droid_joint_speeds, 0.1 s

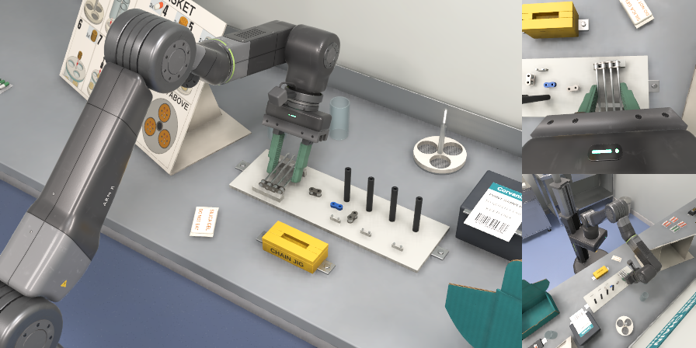R joints 24 60 48 -3 101 -4, 548 -305 25, -46 16 -87, 34 94 0, 41. Torso joints 422. Camera -609 -530 1062, 73 17 -66, 20 -98 -3

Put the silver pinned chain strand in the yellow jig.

[0.02, -0.16, 0.12, 0.00, -0.05, -0.02, 0.72, 0.002]
